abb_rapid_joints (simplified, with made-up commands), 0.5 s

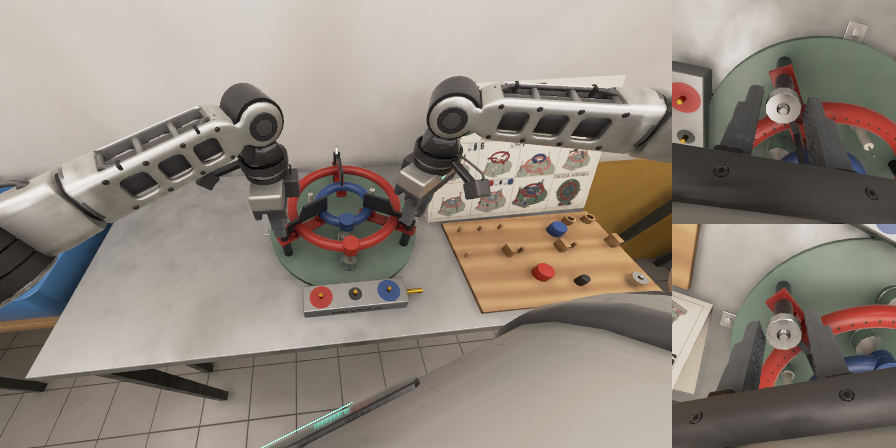R joints 74 72 -83 122 82 -86 -150, 355 -292 968, 0 0 -100, -34 94 0, 35. L joints 74 5 -79 83 73 -98 149, 427 -43 971, -1 0 -100, 96 -28 -1, 35. Torso joints 475. Base. Head -22 52. Camera 110 -28 1341, 58 -23 -78, -37 -93 0
T_ROB_R: MoveAbsJ [74.4,72.4,-83.3,122.5,81.7,-85.6,-149.8], v10, fine, tool0;
T_ROB_R: g_MoveTo 34.7;
T_ROB_L: MoveAbsJ [73.8,5.0,-79.0,83.1,73.0,-97.5,148.9], v10, fine, tool0;
T_ROB_L: g_MoveTo 34.8;
Set_torso [474.7];
Set_base [0.0,0.0,0.0];
Set_head [-21.9,51.5];

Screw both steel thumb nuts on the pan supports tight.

T_ROB_R: MoveAbsJ [74.4,72.4,-83.3,122.5,81.7,-85.6,-150.0], v10, fine, tool0;
T_ROB_R: g_MoveTo 19.1;
T_ROB_L: MoveAbsJ [73.8,5.1,-79.0,83.4,72.9,-97.4,148.8], v10, fine, tool0;
T_ROB_L: g_MoveTo 19.2;
